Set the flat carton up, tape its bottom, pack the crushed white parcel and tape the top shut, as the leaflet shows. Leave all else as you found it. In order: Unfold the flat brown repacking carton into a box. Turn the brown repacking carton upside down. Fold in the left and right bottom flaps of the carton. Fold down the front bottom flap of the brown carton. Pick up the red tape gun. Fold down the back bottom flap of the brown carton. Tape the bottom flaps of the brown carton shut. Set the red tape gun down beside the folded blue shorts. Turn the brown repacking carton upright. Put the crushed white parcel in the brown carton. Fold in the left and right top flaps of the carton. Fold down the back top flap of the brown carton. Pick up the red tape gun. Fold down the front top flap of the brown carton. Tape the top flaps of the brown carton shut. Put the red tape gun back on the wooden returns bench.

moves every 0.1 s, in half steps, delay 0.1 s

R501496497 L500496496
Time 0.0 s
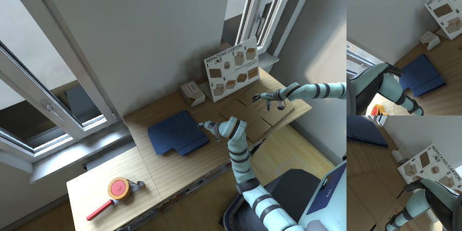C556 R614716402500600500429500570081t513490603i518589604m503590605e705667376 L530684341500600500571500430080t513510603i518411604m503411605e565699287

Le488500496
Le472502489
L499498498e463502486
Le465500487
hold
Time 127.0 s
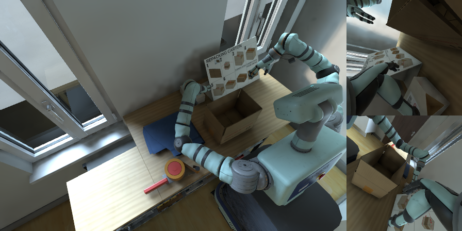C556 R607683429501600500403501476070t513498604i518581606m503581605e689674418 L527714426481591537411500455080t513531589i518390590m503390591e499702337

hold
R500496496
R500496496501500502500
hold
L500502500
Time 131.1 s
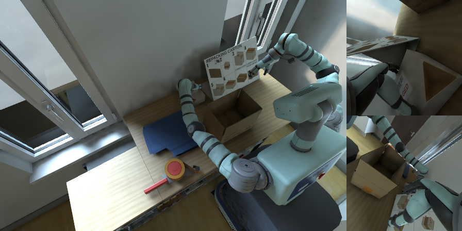C556 R607683430500600500403500476070t513498604i518581606m503581605e689675418 L518734449482592536411500455080t513526593i518398596m503398598e517699354

Lt499496503i500506504m500505504
Lt500501500i500501500m500505503
Lt500498501i500504501m500501500
Lt501490505i500509504m500504500
Lt501480509i499515506m500507501
Lt501478509i499516506m500509502
Lt501478508i499519506m500511503
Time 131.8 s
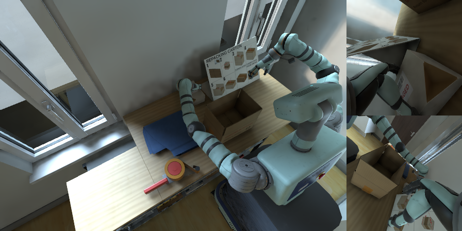C556 R607683429500600500403500476070t513498604i518581606m503581605e689675418 L518733449482592536410500455080t513522597i518402599m503403601e517699354

Lt501476508m500511503
Li500518506
hold
L500494494
L501488491
L503472486502498499500
R500496496 L507452478502496499500
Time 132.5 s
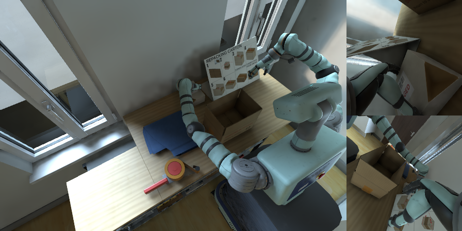C556 R607684430500600500403500476070t513498604i518581606m503581605e689675418 L518732448482592536411499455080t514522598i518403599m503404602e516700353

L507432467500492500500
L507418455500484500500
L504416447500478500500t499478507
L499420445499474498500
L498434454499476498500
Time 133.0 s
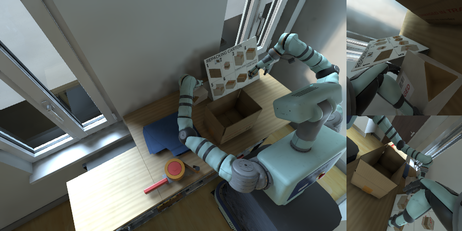C556 R607683430500600500403500476070t513498604i518581606m503581605e689675418 L519714438476591533418499443080t514522598i518403599m503404602e506698345

L498452467499482498500
L499470481499490498500
L501484491500496500500
Lt498478507i500518506
hold
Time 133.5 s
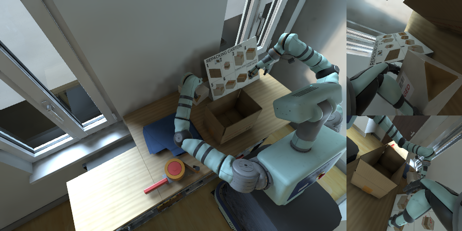C556 R607683430500600500403500476070t513498604i518581606m503581605e689675418 L519705432473591530425500433080t514522598i518403599m503404602e500695340

hold
hold
hold
hold
hold
R500492496 L501490497t498479507m500511502
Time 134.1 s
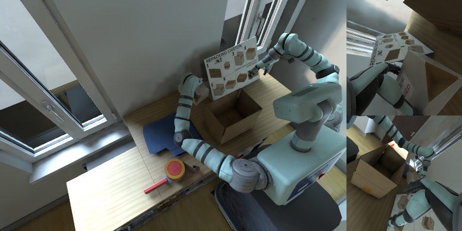C556 R607683430500600500403500476070t513498604i518581606m503581605e689675418 L519705432473591530425500433080t514522598i518403599m503404602e500694340

R502482495e497484497 L501480497e504478500
R502470495e499468492 L502466495e509462497
R502458493e498456490 L502452493e515450494
R504450492503500501500e494454489 L502448493503500501500e518448496
R502444495e492450490 L502442495e520442497
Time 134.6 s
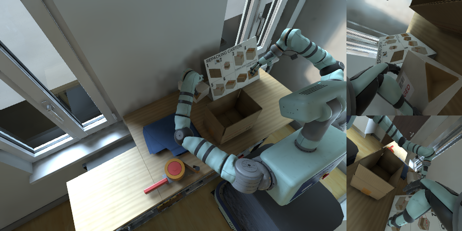C556 R607676429500600500403500476070t513498604i518581606m503581605e690668416 L519697432473591530425500434080t513522598i519403600m504404602e501687339

R499448498e490450491 L500446496e521444499
R499456498e492454490 L499454498e521448499
R499456498e493454492 L499454498e522450501
R499458498e493456492 L501454497e521450499
R501456497e493456492 L500454496e522450501
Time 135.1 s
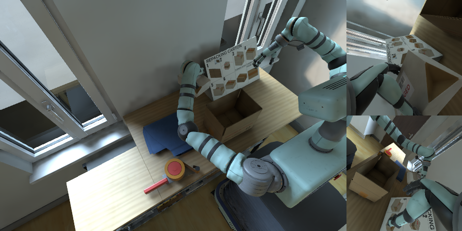C556 R607663429500600501403500476070t513498604i518581606m503581605e689654413 L519684432473591531425500434080t513522598i519403600m504404602e506672337

R501454497e493456492 L500454496e522450501
R501454497e491456493 L500454496e522450501
R499456496e491456493 L501454497500500500500e522448502
R499456498e491454493 L501454497e522448502
R499454498e491454493 L501452497t499480506i499519505e522448502
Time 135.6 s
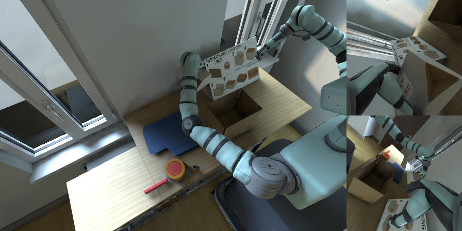C556 R607651429500600501403500476070t513498604i518581606m503581605e688641410 L519673432473591531425500434080t513522598i519403600m504404602e511658336

R499454498500500500500e491454493 L501454497500500500500e521450505
R501458497e492458495 L500458496e521454505
R499462498e492462495 L500462496e520456503
R499468498499500498500e492464495 L499466496e520458503
R499478498e494474496 L501476497500500500500e519470506
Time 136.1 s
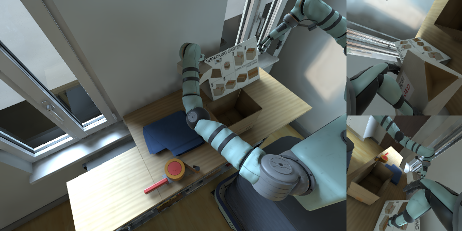C556 R607640429500600501403500476070t513498604i518581606m503581605e687629408 L519662432473591530425500434080t514521598i518403599m504404602e515645336

hold
hold
L499494498
hold
R500494496
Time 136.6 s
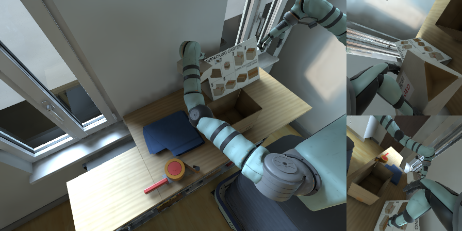C556 R607639430501600500403501476070t513498604i518581606m503581605e687625407 L518661432473592530425500434080t514521598i518403599m504404602e518642336

hold
B494503500
B481509500
B468516500
Lt497482506i499520506m500512502 B461520501
